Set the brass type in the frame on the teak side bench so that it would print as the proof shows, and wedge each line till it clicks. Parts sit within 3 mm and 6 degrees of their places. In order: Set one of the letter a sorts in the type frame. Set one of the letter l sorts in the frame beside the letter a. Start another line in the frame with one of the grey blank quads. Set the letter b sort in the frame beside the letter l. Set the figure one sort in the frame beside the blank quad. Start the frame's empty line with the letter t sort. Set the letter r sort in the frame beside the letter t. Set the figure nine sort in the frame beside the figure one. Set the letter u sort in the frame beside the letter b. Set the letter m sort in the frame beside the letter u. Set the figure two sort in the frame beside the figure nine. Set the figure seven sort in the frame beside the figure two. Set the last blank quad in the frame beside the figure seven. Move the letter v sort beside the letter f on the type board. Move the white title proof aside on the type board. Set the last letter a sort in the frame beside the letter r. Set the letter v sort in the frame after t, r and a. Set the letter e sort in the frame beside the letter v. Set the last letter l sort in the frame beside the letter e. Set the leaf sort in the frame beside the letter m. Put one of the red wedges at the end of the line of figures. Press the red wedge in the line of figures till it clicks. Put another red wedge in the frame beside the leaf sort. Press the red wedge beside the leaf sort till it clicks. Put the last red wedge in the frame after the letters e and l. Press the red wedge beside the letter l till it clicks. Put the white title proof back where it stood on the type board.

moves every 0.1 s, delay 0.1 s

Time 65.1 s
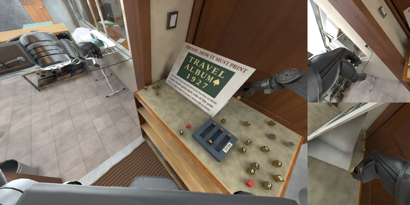C550 R630613353500600497462503592005t513526604i513549605m506538553r492535547l482535543e626557260 L442561355503588547495547412031t513482604i518439605m503439605r490438602l477436592e382538265

B472472449
B468469443
B470471447
B477478459
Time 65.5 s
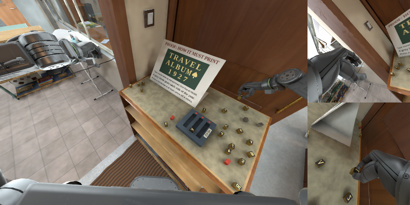C550 R630613353500600497462503592005t513526604i513549605m506538553r492535547l482535543e625557259 L442560354502588547495547412031t513482604i518439605m503439605r490438602l477436592e381538266

B488488478
B494492486
B492486478
B484475461
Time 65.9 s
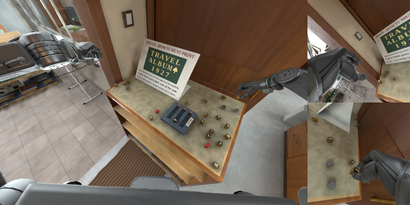C550 R629613354501600497461503592005t513526604i513549605m506538553r492535547l482535543e626557261 L441561355503588547496547412031t513482604i518439605m503439605r490438602l477436592e383538266

B478467448
B475463443
B478466448
B484475461
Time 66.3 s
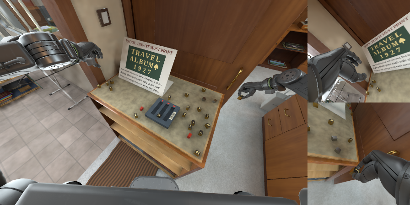C550 R630614353500600497462503592005t513526604i513549605m506538553r492535547l482535543e625557260 L442559354502588547495547412031t513482604i518439605m503439605r490438602l477436592e381538267

B492488480
hold
hold
hold
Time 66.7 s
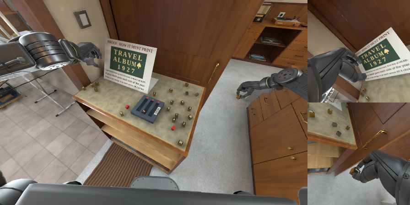C550 R629613354500600497461503592005t513526604i513549605m506538553r492535547l482535543e623557264 L441561355503588547496547412031t513482604i518439605m503439605r490438602l477436592e380538266

hold
hold
hold
hold
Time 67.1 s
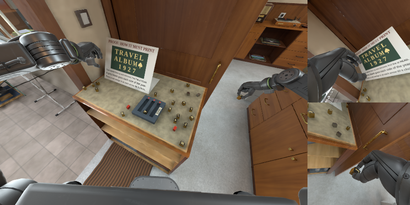C550 R630613353500600497462503592005t513526604i513549605m506538553r492535547l482535543e623557263 L442560355502588547495547412031t513482604i518439605m503439605r490438602l477436592e379538266

hold
hold
hold
hold
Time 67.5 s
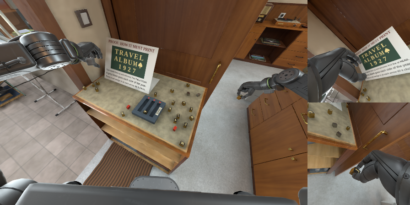C550 R630613353500600497462503592005t513526604i513549605m506538553r492535547l482535543e624557263 L442560355503588547495547412031t513482604i518439605m503439605r490438602l477436592e380538266

R493496497500492500500
R484493496500484500500
R474492494500478499500
R465493491500476499500
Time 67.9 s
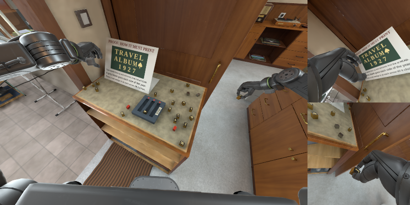C550 R627612353501600497453503588005t513526604i513549605m506538553r492535547l482535543e623557263 L442560355502588547495547412031t513482604i518439605m503439605r490438602l477436592e380538266

R459495489500475499500
R454496487500475500500
R451498485500475500500
R449499484499475500500
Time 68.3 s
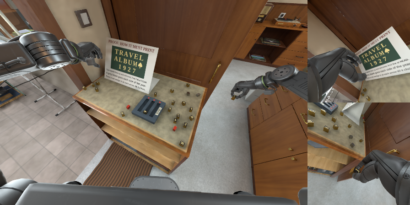C550 R614611350503600497431504572005t513526604i513549605m506538553r492535547l482535543e624557263 L442560355502588547495547412031t513482604i518439605m503439605r490438602l477436592e380538266

R447500483499474500500e499497503
R446501482499474500500
R445501481499474501500
R445502480499475501500t503516495r499501499
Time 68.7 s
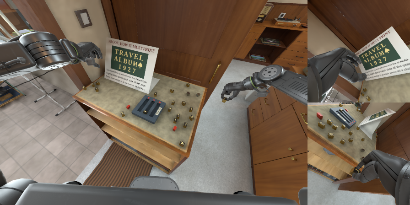C550 R598611345504600498413505550005t513526604i513549605m506538553r492535547l482535543e623557264 L442560355502588547495547412031t513482604i518439605m503439605r490438602l477436592e380538266

R446503480499475501500
R446503480499475501500
R446503480499474501500
R446503479499474501500e490501518
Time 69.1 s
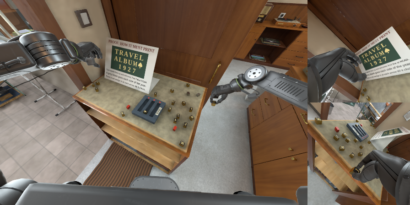C550 R581612339504600498403505524005t514526604i513550605m506538553r491536547l482535543e622558267 L442560355502588547495547412031t513482604i518439605m503439605r490438602l477436592e380538266

R446504479499474501500e488499521
R448505479499475501500
R449504480500475501500
R449504480500475501500
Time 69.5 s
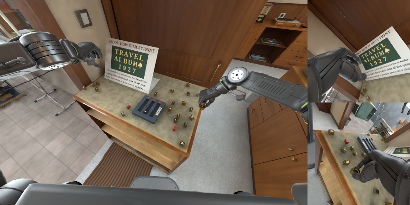C550 R564614333504600499400504495005t514526604i513550605m506538553r491536547l482535543e618558273 L442560355503588547495547412031t513482604i518439605m503439605r490438602l477436592e380538266

R450504480500475502500
R451505480499475502500
R453506481499475502500e475504529
R454505482500475501500
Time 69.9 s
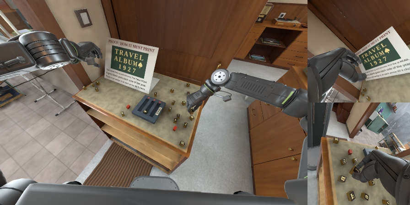C550 R547615327503600499405503468005t514526604i513550605m506538553r491536547l482535543e612559281 L442560355502588547495547412031t513482604i518439605m503439605r490438602l477436592e380537266

R455505482500475501500
R456505482500475501500t500516495
R458506483500475502500e468499527
R460507484500475502500e464490528
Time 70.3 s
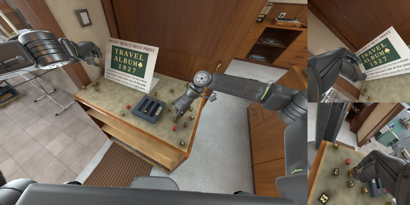C550 R533617321502600500418502442005t514527604i513550605m506538553r491536547l482535543e603560290 L442560355503588547495547412031t513482604i518439605m503439605r490438602l477436592e380537266

R463508486500475502500e462487527
R467509487500475501500e459489526
R473510490500475501500e461490523
R479511491500476501500e462489518
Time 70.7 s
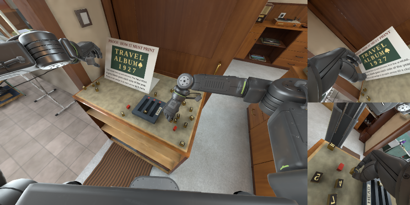C550 R521620317501600500438500422005t513527604i513550605m506538553r491536547l482535543e591556299 L442560355503588547495547412031t513482604i518439605m503439605r490438602l477436592e381537266

R487508495500483501500e474491512
hold
hold
hold
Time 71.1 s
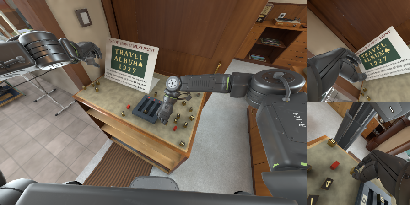C550 R517623316500600500453500412005t513527604i513550605m506538553r491536547l482535543e584554302 L442560355503588547495547412031t513482604i518439605m503439605r490438602l477436592e381537265

hold
hold
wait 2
R502500498
hold
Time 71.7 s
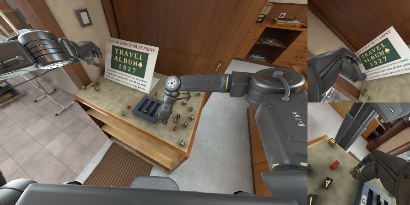C550 R516623316500600500453500412005t513527604i513550605m506538553r491536547l482535543e584554302 L442560355503588547495547412031t513482604i518439605m503439605r490438602l477436592e381537265

hold
hold
hold
R501509499
R501518499
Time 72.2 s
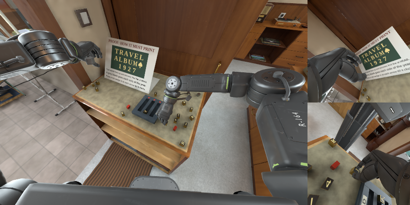C550 R517623316500600500453500412005t513527604i513550605m506538553r491536547l482535543e584554302 L442560355503588547495547412031t513482604i518439605m503439605r490438602l477436592e381537265

R501521499
R501517500501500500500t501512496i502489496
R501510499t500504499i500496499
Rt500499500i500501500
